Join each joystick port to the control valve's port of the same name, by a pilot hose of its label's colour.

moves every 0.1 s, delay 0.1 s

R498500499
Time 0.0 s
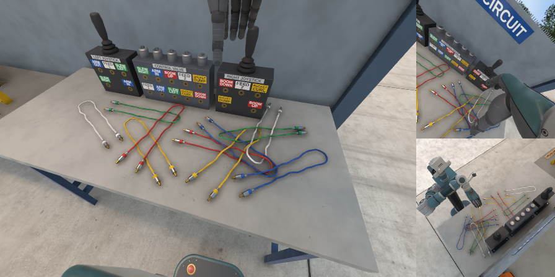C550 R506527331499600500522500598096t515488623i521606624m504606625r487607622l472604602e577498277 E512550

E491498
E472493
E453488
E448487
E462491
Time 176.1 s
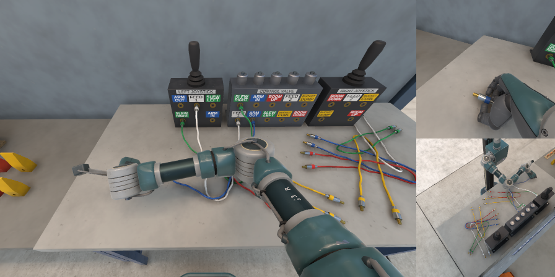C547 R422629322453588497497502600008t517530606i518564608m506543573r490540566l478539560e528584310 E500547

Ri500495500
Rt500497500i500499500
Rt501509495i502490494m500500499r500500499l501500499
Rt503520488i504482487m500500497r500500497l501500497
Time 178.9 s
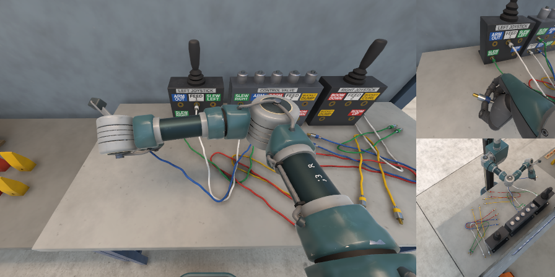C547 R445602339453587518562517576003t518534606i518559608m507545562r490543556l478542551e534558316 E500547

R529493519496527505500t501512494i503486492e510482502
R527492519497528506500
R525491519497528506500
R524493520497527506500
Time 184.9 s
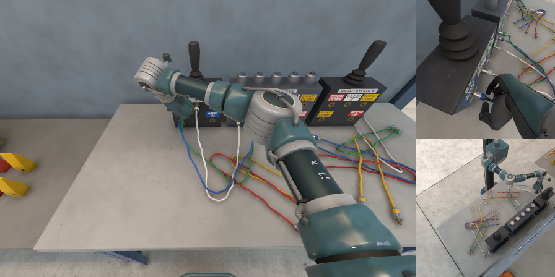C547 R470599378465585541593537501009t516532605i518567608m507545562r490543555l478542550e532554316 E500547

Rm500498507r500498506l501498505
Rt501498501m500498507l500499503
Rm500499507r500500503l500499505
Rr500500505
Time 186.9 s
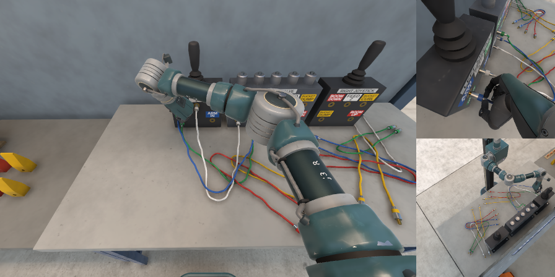C547 R470600377466585541593537501000t518537606i520555608m507544570r490540562l479539556e533554317 E500547

Ri503486492m500500497r500500497l500500498
Rt502515491i503485490m500500497l500500498
R500498501t503517489i504483488m500500497r500501497l500501498
R500497503t503520487i505481486m500500497l500501498
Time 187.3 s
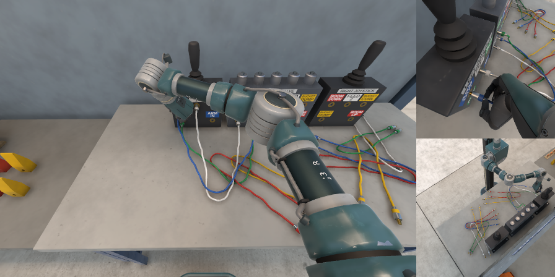C547 R470600377465585540593537501000t518537606i519554608m507544566r490540559l479540553e533554316 E500547

R500497507t503522485i505479484m500500497
R500498512i505478483m500501498r499501498
R500498515t503522484l500501499
R500499517r500501499
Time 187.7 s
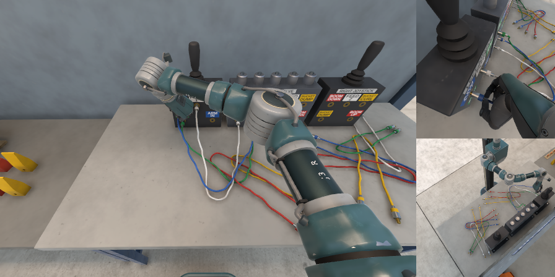C547 R470599380465585540593537501000t518538606i519555608m507545563r490542557l478541552e532554318 E500547

R500499515
R500499517
hold
R500500517
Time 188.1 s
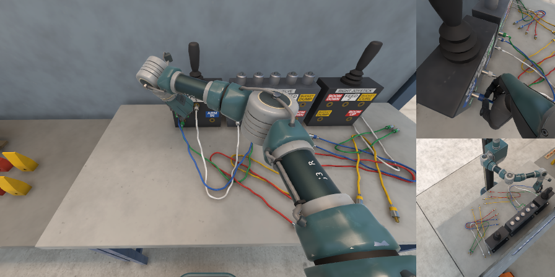C547 R470599382465585539593537501000t517538605i519556608m507545563r490542556l478542551e530554319 E500547

hold
R501500516
R501499510
R500498505
R500498504
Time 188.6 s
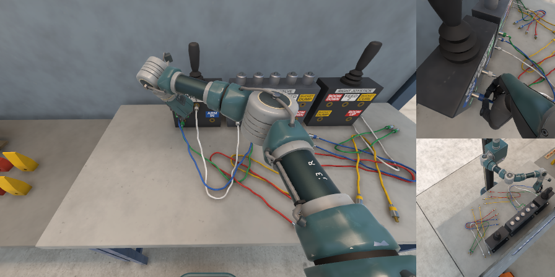C547 R470599382465585540593537501000t517538605i519556608m507545563r490542556l478542551e530554319 E500547

R500498504
hold
hold
R499498501t503520487i505479485
R499498498t502509495i502491493m500499505r499500503l500499501
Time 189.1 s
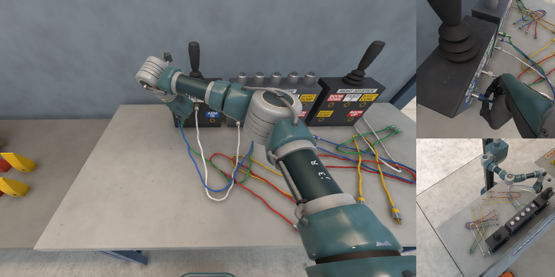C547 R470599380465585540593537501000t517538606i519555608m507545563r490542556l478542551e532554317 E500547

R499498497t500495499i499505498m500498508r500498508l501498506
R499498496t500490502i499511500m500499507l500498505
R499494495t500488502i498512500r500500504
R501488494t500492501i499508501m499500502r500500502l500500502
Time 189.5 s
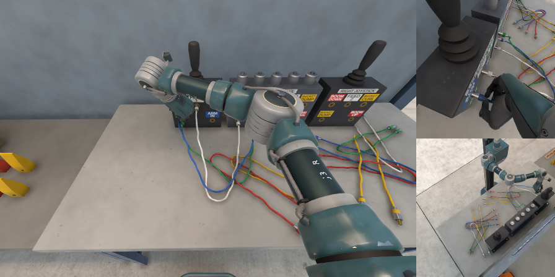C547 R470599378465585541593538501002t517535605i518559607m507543570r490540563l479539556e533553316 E500547

R504480492t500497499i500502500m499500504r500500502e508477499
R509474488t500500499r500500502l501500502
R520468484500499499500t500501500i500499500m500500502r500500502e525472498
R530468480l500500502e535472496
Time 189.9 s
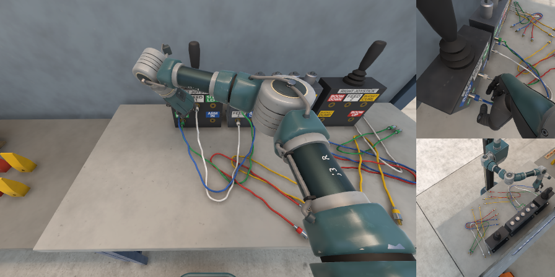C547 R472591375465584541593537501013t517527606i518567608m506543574r490540565l478539558e536546316 E500547

R542470479500497498500e545467492
R550476478500495497500l500500501e553473488
R556484479499493497500e558483485
R558490480499492497500
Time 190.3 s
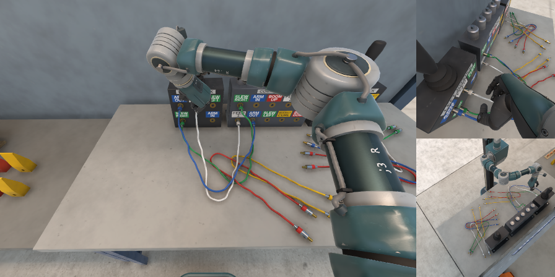C547 R488579367466585540593535505012t517528606i517567608m506543574r490540566l478539559e554534313 E500547

R559494482500492496500
R559497483500492495500
R558501484500492495500
R558503484500491496500
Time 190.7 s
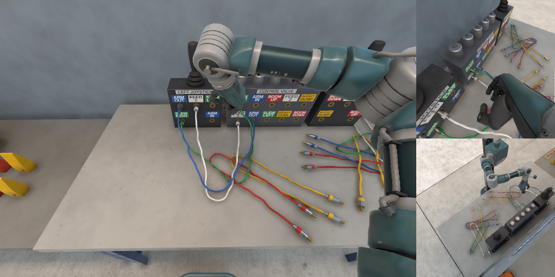C547 R513576360466587536594530516012t517528606i517567608m506543574r490540566l478539560e579532304 E500547

R559504485501491496500
R559505486501492496500
R558507486501492496500
R558508486501492496500
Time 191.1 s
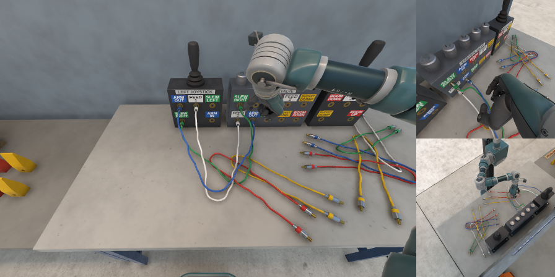C547 R538578354466588533593525528012t517528606i517567608m506543574r490540566l478539560e600536289 E500547

R558510487501492496500
R557510487501493496500
R552510489501495497500
R544509490501496498500
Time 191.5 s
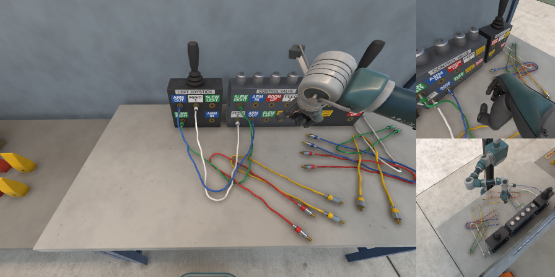C547 R563583349467590530590520539012t517528606i517567608m506543574r490540566l478539560e616543268 E500547

R531507493
R520505495
R509502498
hold
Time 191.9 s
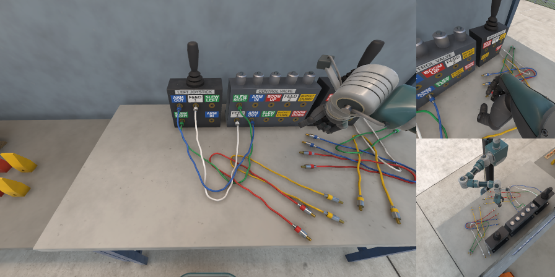C547 R577586346468590529589518543012t517528606i517567608m506543574r490540566l478539560e621548255 E500547

hold
hold
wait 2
R498499498
hold
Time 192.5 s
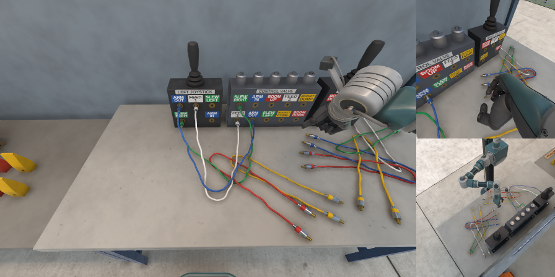C547 R578586346468590530589518543012t517528606i517567608m506543574r490540566l478539560e621548255 E500547

R498499499
hold
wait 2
B500494500
B500484500
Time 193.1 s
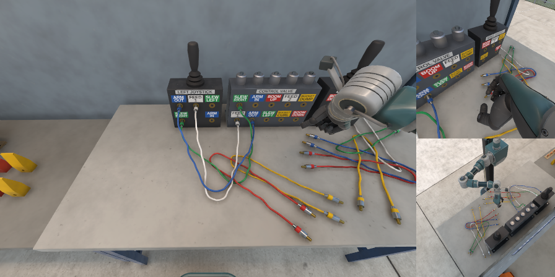C547 R578586346468590530589518543012t517528606i517567608m506543574r490540566l478539560e621548255 E500547

B500473500
B500465500
B500459500
B500457501
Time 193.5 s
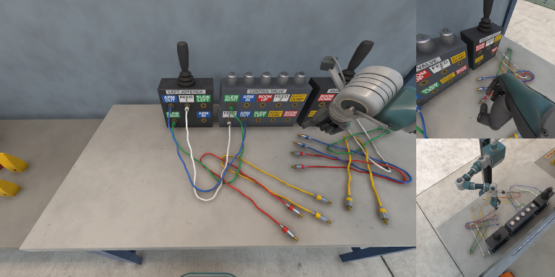C547 R579586346468590530589518543012t517528606i517567608m506543574r490540566l478539560e619548254 E500547

B500459501
B500464500
B500472500
B500483500
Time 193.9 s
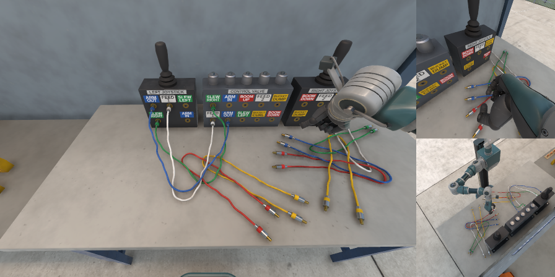C547 R578586346468590530589518543012t517528606i517567608m506543574r490540566l478539560e619548255 E500547

hold
hold
hold
hold
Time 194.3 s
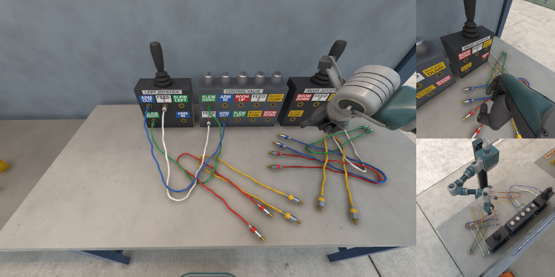C547 R577586346468590530589518543012t517528606i517567608m506543574r490540566l478539560e621548255 E500547

hold
hold
hold
hold
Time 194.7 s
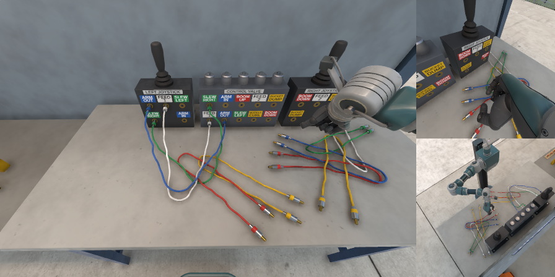C547 R578586346468590530589518543012t517528606i517567608m506543574r490540566l478539560e621548255 E500547

R499499499
R503501497t500501500
R508502495t500507497i501493497m500500499r500500498l501500499
R516505493500502499500t500502500i500498500m500500501r500500499l501500500
R523507490499504498500t501504499i501496499m500501500
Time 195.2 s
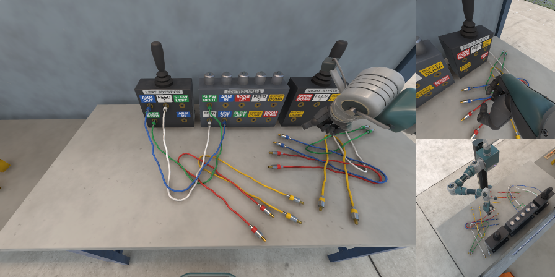C547 R580587345468590529589518543010t517530606i518565607m506543574r490540566l479539559e622549253 E500547

R532511487499507496500t501512495i502489495m500500498r500500498l500500498
R538514484498510495500t500499500i500499500m500501500r500500501l500500501
R544517482497512494500t500506497i501493497m500500499r500500499l500500499
R548519481497513494500t500493504i499506504m500500502r500500502l500500501
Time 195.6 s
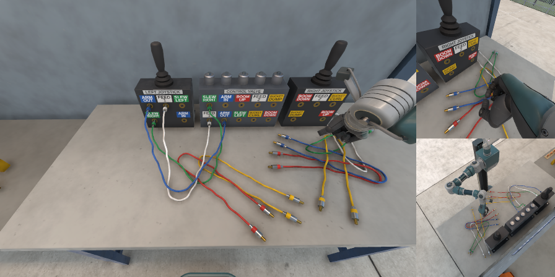C547 R591590341473591531592515536000t518538603i519557604m506543573r490540565l479539558e623551245 E500547

R550521480497513494500t500496503
R549521480496513494500
R548523481496513494500
R546525483496512494500
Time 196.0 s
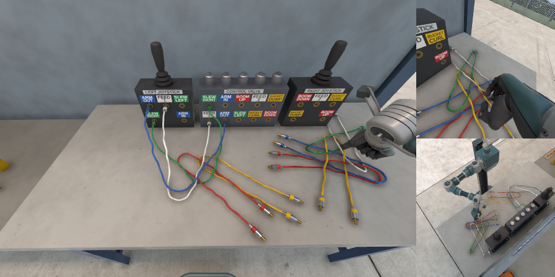C547 R615600332488595529599508515005t518533606i518562608m506543574r490540566l479539559e624554236 E500547

R540526485497509496500
R532525487498506497500
R520520491
R509515495
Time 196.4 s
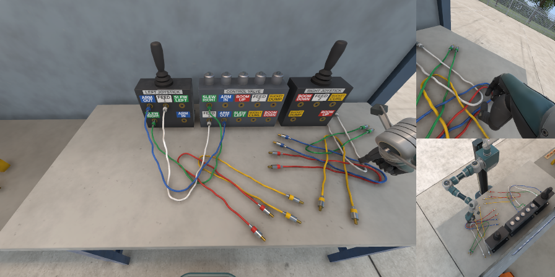C547 R632611326497597526600502502006t518532607i518562608m506543574r490540566l479539559e624554232 E500547

R502508498
hold
hold
hold
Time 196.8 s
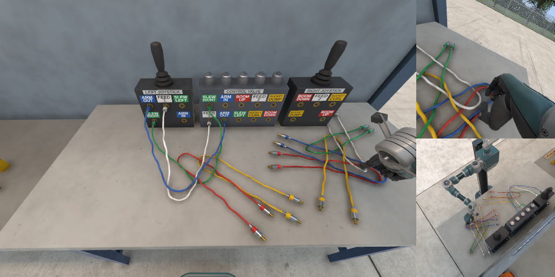C547 R635616325498597526600501501006t518532607i518562608m506543574r490540566l479539559e624555231 E500547

R496500503499496503500
R494503506496491506500
R494507508491483509500
R494510508488478512500
R493513508488479511500
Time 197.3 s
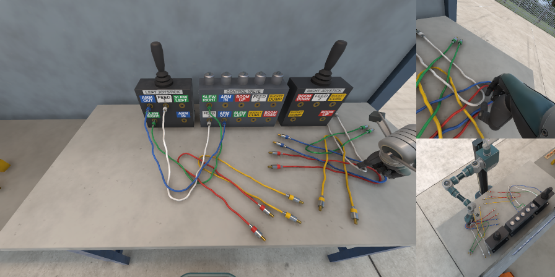C547 R633618327488598518599510513006t518532607i518562608m506543574r490540566l479539559e624554233 E500547

R493516506491484507500
R494517504495490504500
R496516501
R498511499
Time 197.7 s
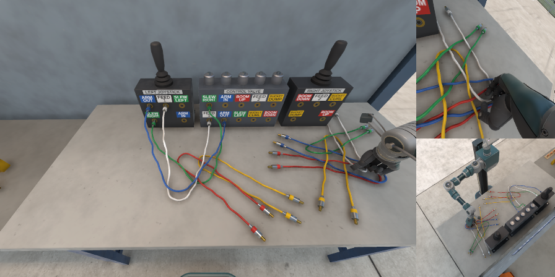C547 R630624329474597500591524534006t518532607i518562608m506543574r490540566l479539559e624555238 E500547

R498507499
R499504499
Rt500499499
Ri499500500
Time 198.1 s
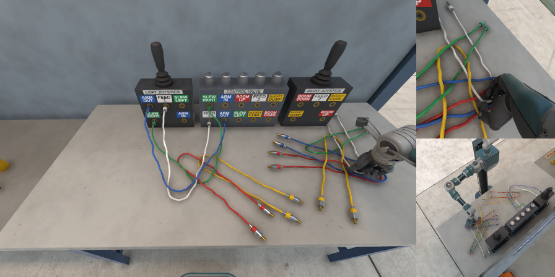C547 R630627330474597500591524535006t518532607i518562608m506543574r490540566l479539559e624555239 E500547

hold
hold
Ri499501501
R498502498t500504501i500496501
R497501498
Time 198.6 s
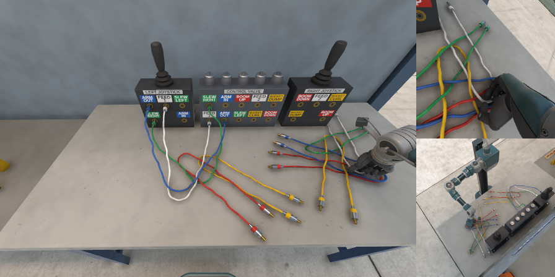C547 R631627330474597501591524535007t518531606i518562607m506543574r490540566l479539559e624555239 E500547

R496501498t500504500i501495500
R496502497t500504500i501494500
hold
Ri501495500
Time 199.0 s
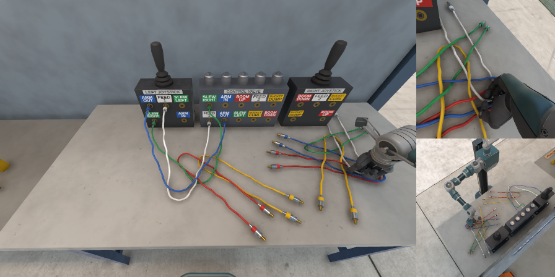C547 R630627330474597501591524535001t518535607i519558608m506543574r490540566l479539559e624555239 E500547

R498501498t500502499i501494499
Rt500503499
Ri500494499
Rt500504499i500499499
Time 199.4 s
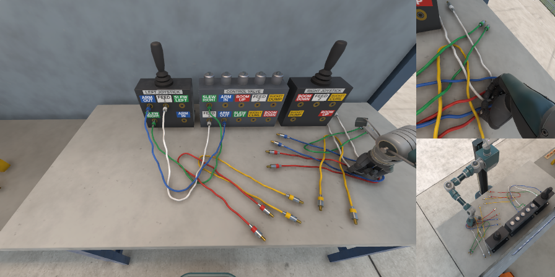C547 R630627330474597500591524535000t518536607i519554609m506543574r490540566l479539559e624555239 E500547

Rt500504498i501495497m500500499r500500499
Rt501511494i502489493m500500497r500500497l500500498
Rt502515490i504484489
Rt501516490i503484489m500500497r500500497l501500497
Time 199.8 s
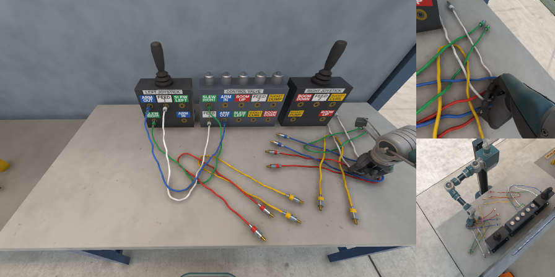C547 R630627329474597500591524535000t519537607i520553608m506543572r490540565l479539558e624555239 E500547

Rm500500497r500500497
Rm500500497r500500497l501501498
Rm500500497r500500497l500500498
Rl500500498
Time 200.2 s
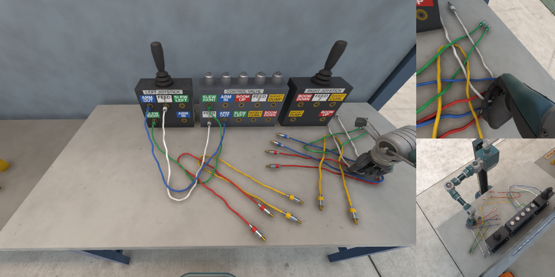C547 R629627330474597500591524535000t518537606i519552608m506543569r490540561l479540555e624555239 E500547

R499497498t501512493i503490493m500500499r499500500l501500500
R499493498499502499500t500503497i501500497m500500502r500500502l500500502
R500489497500514495500t499496500i499508500r500501505l500498503
R500488496501527491500t499495500i499509500r500501504l500499505
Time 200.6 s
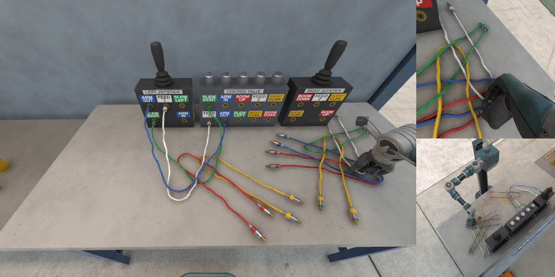C547 R630626329475597500592524532000t518537606i519554608m506543569r490540561l479540556e624555239 E500547

R499489495501533490500t499494501i498509500m500500502r500501503
R498490495500531492500i499504500m500500502r500500502l500500501
R498494496500520495500t500499500i500501500m500500502l500501501
R499497498500508498500i500499500m500500502
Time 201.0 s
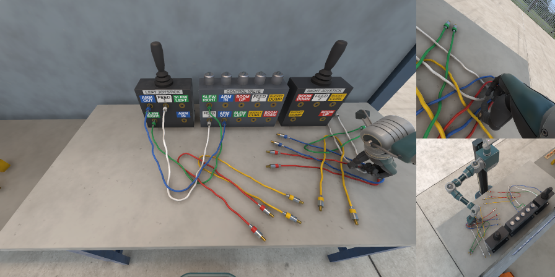C547 R630622328489599509599512490007t517531606i518563608m506543571r490541565l479538559e623555244 E500547

Rm500500502
R499499499500500500500m500500502
Rm500500502
R497503503500503500500
R496507506500507501500
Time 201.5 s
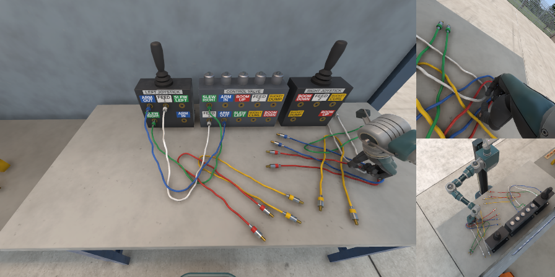C547 R630621328490599510599511487006t517532606i518562608m506543574r490541566l479539560e623555245 E500547

R495512507500508501500
R497516505500506501500
R498514502
R498509500501501500500
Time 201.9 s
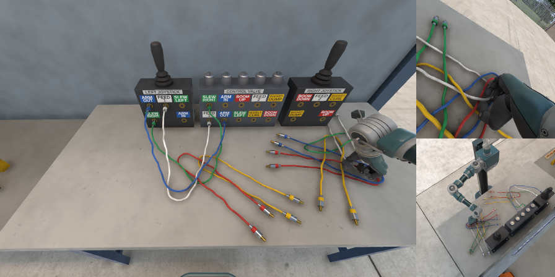C547 R629626330490599510597512478006t517532606i518562608m506543574r490541566l479539560e622556251 E500547

R499503499
R499501499
hold
Rm499501500
